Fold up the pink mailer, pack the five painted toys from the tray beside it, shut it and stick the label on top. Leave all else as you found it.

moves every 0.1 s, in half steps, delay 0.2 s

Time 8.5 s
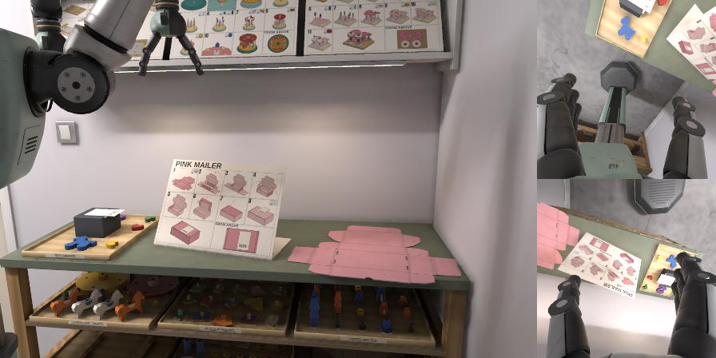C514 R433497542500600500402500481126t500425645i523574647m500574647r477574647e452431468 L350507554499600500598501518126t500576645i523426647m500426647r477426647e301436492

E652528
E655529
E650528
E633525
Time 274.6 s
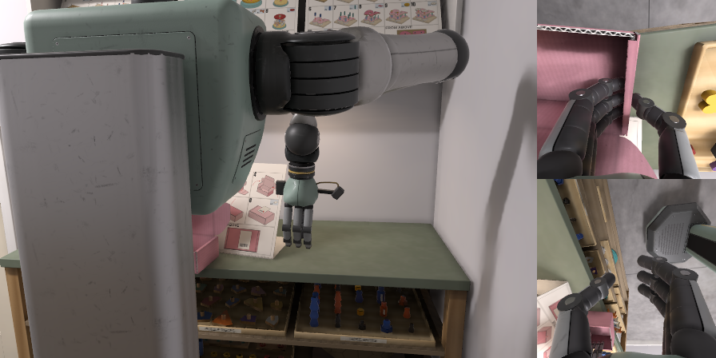C514 R514595486498600507477507403030t500475645i523523647m500523647r477523647e580496459 L402622565507599508406504534003t500512644i523491646m500491646r477491646e360513505

hold
hold
L501498498
hold
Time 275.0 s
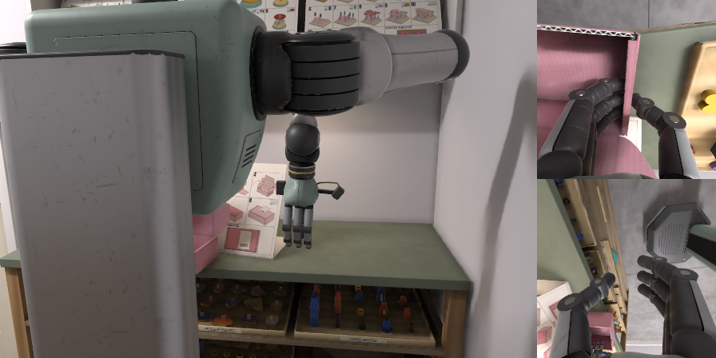C514 R514595486498600507477507403030t500475645i523523647m500523647r477523647e580496459 L403622565507599508406503534003t500512644i523491646m500491646r477491646e360513505

hold
L501498498t500485493i500508497m500508497r500508497
Lt500499500i500501500m500501500r500501500
Lt500501500i500499500m500499500r500499500
hold
Lt500500499i500499499m500499499r500499499
Li500499500m500499500
Lt500504500i500495500m500495500r500495500
Lt500510500i500490500m500490500r500489500
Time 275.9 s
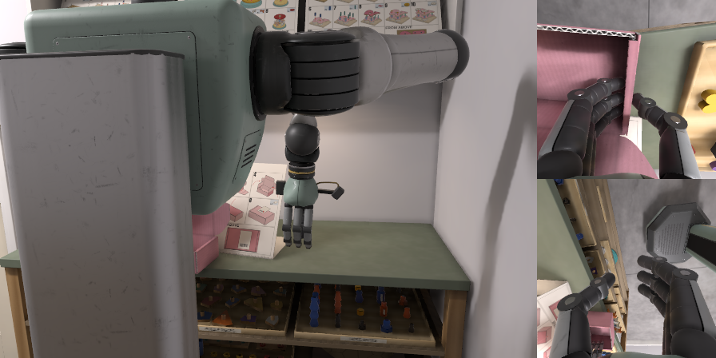C514 R514595486498600507477507403030t500475645i523523647m500523647r477523647e580496459 L403622565507599508406503534008t500515645i523489646m500489646r477489646e361513505

Lt500513500i500488500m500488500r500487500
Lt500513500i500487500m500487500r500487500
Lt500512500i500488500m500487500r500488500
Lt500512500i500488500m500488500r500488500
